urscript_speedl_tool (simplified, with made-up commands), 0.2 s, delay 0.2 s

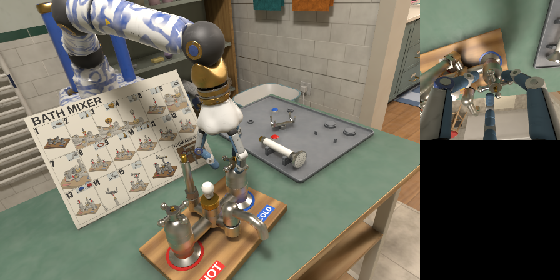R -4 352 479, 8 100 -1, 100 -8 3, 48, tips 0 -30 147, 28 16 146, -29 17 147. Base. Camera 498, -7 52 85, 99 13 0

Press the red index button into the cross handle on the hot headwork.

speedl(in_tool([0.160, 0.097, -0.080, 0.00, -0.02, 0.15]), a=5)
rq_move(196)
set_thumb([0.000, 0.021, -0.010])
set_index([-0.035, -0.023, -0.010])
set_middle([0.037, -0.023, -0.010])
set_base([0.000, 0.000, 0.00])
